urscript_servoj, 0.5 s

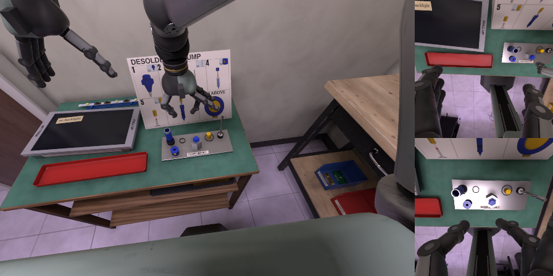R joints 140 -3 -132 96 -40 46 -88, 506 26 214, 0 -1 -100, 14 -99 1, 42, tips 0 -33 145, 23 104 128, 0 27 146, -23 104 128. L joints 156 28 -137 96 -81 53 -132, 498 257 372, 0 0 -100, 0 -100 0, 126, tips 0 76 145, 23 -74 147, 0 -74 147, -23 -74 147. Torso joints 644. Camera 127 -7 581, 58 -7 -81, -11 -99 0
servoj([2.4486, -0.0574, -2.3037, 1.6731, -0.7067, 0.7974, -1.5286]) # right
rq_move(169) # right
set_thumb([0.000, -0.033, 0.145]) # right
set_index([0.023, 0.104, 0.128]) # right
set_middle([0.000, 0.027, 0.146]) # right
set_ring([-0.023, 0.104, 0.128]) # right
servoj([2.7148, 0.4966, -2.3952, 1.6817, -1.4079, 0.9164, -2.3047]) # left
rq_move(0) # left
set_thumb([0.000, 0.076, 0.145]) # left
set_index([0.023, -0.074, 0.147]) # left
set_middle([0.000, -0.074, 0.147]) # left
set_ring([-0.023, -0.074, 0.147]) # left
set_torso([0.644])

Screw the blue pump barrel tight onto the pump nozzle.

servoj([2.2851, -0.2020, -2.2592, 1.4674, -0.7821, 0.7622, -2.3722]) # right
rq_move(170) # right
set_thumb([0.000, -0.031, 0.145]) # right
set_index([0.023, 0.103, 0.129]) # right
set_middle([0.000, 0.028, 0.147]) # right
set_ring([-0.023, 0.103, 0.129]) # right
servoj([2.7164, 0.4952, -2.3957, 1.6799, -1.4099, 0.9192, -2.3074]) # left
set_torso([0.642])
